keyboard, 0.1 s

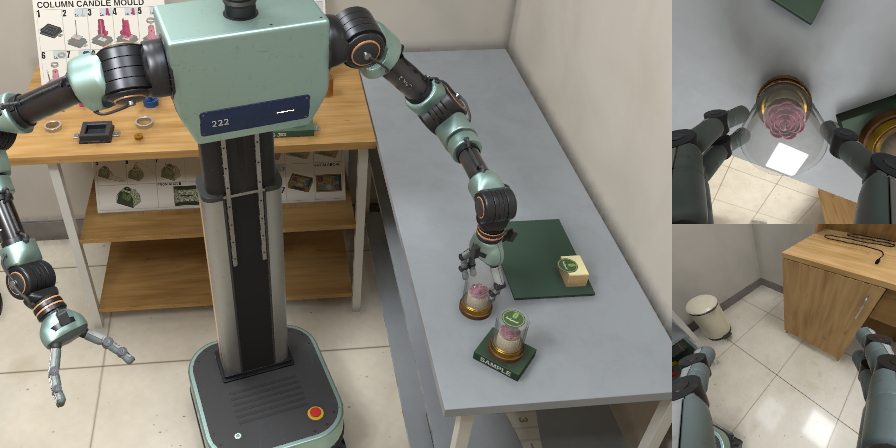R -454 1187 912, 59 50 -64, -72 -2 -69, 126, tips 0 -75 146, 12 74 147, -12 74 147. L 352 1234 1226, 0 100 0, 50 0 -87, 65, tips 0 43 145, 12 -40 146, -12 -40 146. Base. Camera 2140, 1 65 76, 100 -1 0

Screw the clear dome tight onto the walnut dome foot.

L> r7 q6 z7 thumb 0 3 0 index 0 -3 0 middle 0 -3 0
